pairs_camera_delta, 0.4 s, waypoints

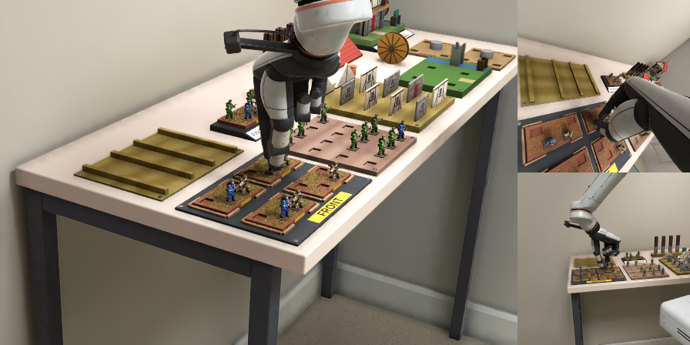R 21 -29 1222, -5 90 44, -22 -44 87, 0, tips 22 53 176, 22 82 178, 9 62 97, -14 58 87, -30 57 78. Camera 501, 5 -92 -40

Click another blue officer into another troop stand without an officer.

position x=+0 y=+1 z=+1 grip=+2 thumb thumb_x=+0 thumb_y=-3 thumb_z=+0 index index_x=-1 index_y=+3 index_z=+0 middle middle_x=+0 middle_y=+0 middle_z=+0 ring ring_x=+0 ring_y=+0 ring_z=+0 little little_x=+0 little_y=+0 little_z=+0
